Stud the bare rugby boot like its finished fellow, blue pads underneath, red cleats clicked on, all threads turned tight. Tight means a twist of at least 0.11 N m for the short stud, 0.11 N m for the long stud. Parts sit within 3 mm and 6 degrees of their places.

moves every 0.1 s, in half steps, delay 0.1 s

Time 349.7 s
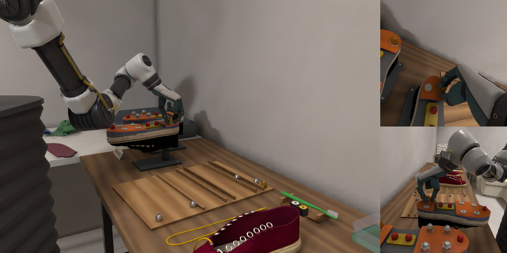C514 R483561534500600500600500494007t506535623i524553624m505561626r490541557l479540552e433536462

R500494494500596500500t517521493m500485493r499501499l500501499
R499492497502552501500t518521493i498495498
Rt519520493i497492496m500490495
R499494502500502500500t511519493i497492496m500492496r500501499
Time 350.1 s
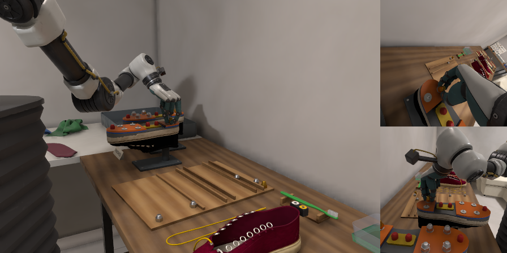C514 R483561533500600500588500452006t506537623i524558625m506556624r490542557l478541551e433529471

hold
hold
Rt510518494
Rt509512496i499493497m500499499r500499502l500500501
Rt509500500i500500499m500506501r500499503l500499503
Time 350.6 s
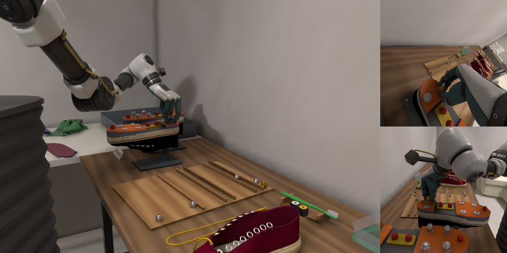C514 R483561532500600499588499452004t507538622i523559625m506554623r490543556l478541551e433528471

Rt508493502i500504500m501510502r500498508l500499505
Rt509492502i500505500m501510502r500499505l500499504
Rt509493502i500504501
R500498500502492501500t504497501i500502501m500502501r500500502l500500502
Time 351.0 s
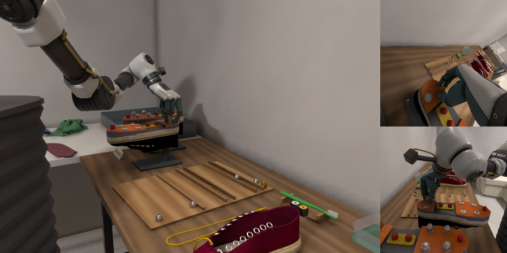C514 R483561533500600499588499452018t514531624i524564625m506564625r490541563l478540556e433528471

R498496499502454501500t500499500r500500502
R496496499502410501500t499501500i500499500r500500502
R495496496500386500500r500500502l501500501
R495496496500382500500
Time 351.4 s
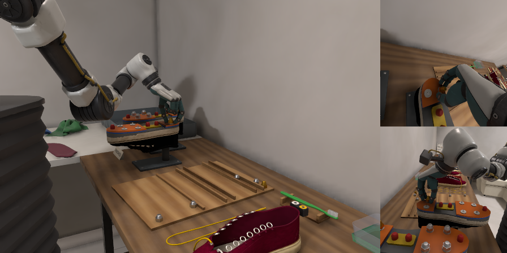C514 R483561534500600500600500491021t516529625i524565626m506565625r490541565l478540558e433534465

R496498499500382500500
R496498501500382500500l500499501
R496496501500382500500
R496496499502390501500
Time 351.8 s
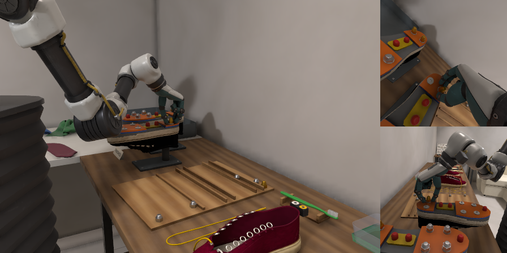C514 R483561533500600499567501574021t516529625i524564626m506565625r490541566l478539559e446542444

R497496497502428501500
R497496497502470501500l501500501
hold
hold
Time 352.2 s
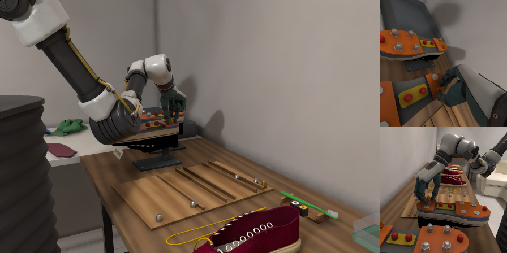C514 R483561533501600500540500592021t516529625i524564626m506565625r490541566l479539559e454541438

hold
hold
Rt499506500i500494500m500495500
hold
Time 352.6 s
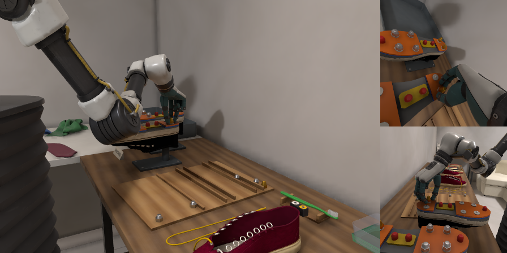C514 R483561533500600500540500592019t515530625i524563626m506564626r490541566l479539560e454541438

Rt500501500i500494500m500494500
Rt500506498i499499499m500499499l500500499
Rt501515495i499496498m500496497r500500497l500500498
Rl500500497
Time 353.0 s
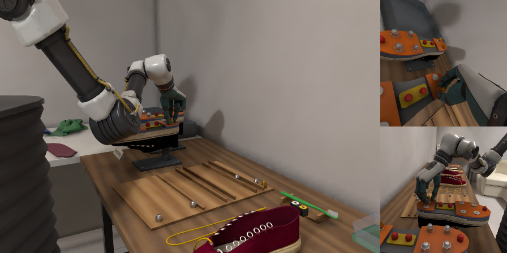C514 R483561533500600500540500592012t516532625i523558625m506560625r490541565l479539559e454541438

R497496501500506500500m500495498r500500497
R499496502500544500500t501520492i499493497m499492496r500500497l501500497
R501496503500588500500t502526489i498489496m499488495r500500497
R501496503500614500500t502529487i498488495m499487493r500500497l501501498
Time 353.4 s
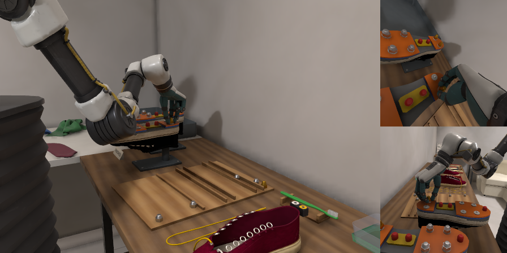C514 R483561533499600500564501577009t515535624i523556624m506560625r490540561l479539555e447542443

R504496501499620497500t504533484i497488494m499484491r500500497l500500498
R504496499499620497500t508535482m498481490l500500498
R505496498499620497500t511533483i498492496r500501497l500500498
R506494494499622497500t515531485i499494498m500481491l500501498
